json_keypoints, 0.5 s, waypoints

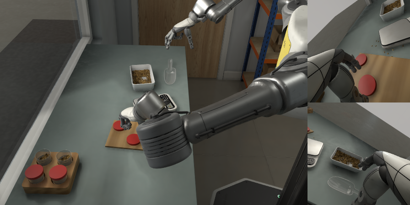R 578 -356 181, -4 10 -99, 96 29 0, 104, tips 9 -10 133, 26 113 134, 7 113 136, -11 43 72. L 593 181 62, 0 0 -100, -92 39 0, 70, tips 12 -8 134, 26 -94 135, 7 -94 135, -11 -43 71. Base. Camera 210 951 863, 29 -74 -61, -93 -36 0
{"right": {"points": [581.9, -368.6, 300.1, 518.5, -373.8, 181.0, 637.0, -338.4, 180.6], "thumb": [8.7, -10.4, 132.9], "index": [25.7, 112.8, 134.4], "middle": [7.2, 112.8, 135.5], "ring": [-11.1, 43.2, 71.6]}, "left": {"points": [593.1, 180.8, 181.8, 552.3, 198.5, 61.7, 634.7, 163.3, 62.0], "thumb": [11.6, -7.8, 133.8], "index": [25.8, -93.6, 135.2], "middle": [6.9, -93.7, 135.1], "ring": [-11.0, -43.4, 70.8]}, "base": [0.0, 0.0, 0.000]}

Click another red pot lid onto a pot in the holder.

{"right": {"points": [581.9, -368.4, 300.2, 518.4, -373.6, 181.2, 636.9, -338.2, 180.6], "thumb": [8.9, -10.4, 133.0], "index": [25.7, 112.9, 134.4], "middle": [7.1, 113.0, 135.5], "ring": [-11.1, 43.2, 71.7]}, "left": {"points": [596.9, 180.9, 155.9, 556.1, 198.6, 35.7, 638.5, 163.4, 36.0], "thumb": [11.4, -7.6, 133.8], "index": [25.6, -94.1, 135.2], "middle": [6.9, -94.3, 135.2], "ring": [-10.7, -43.9, 70.3]}}
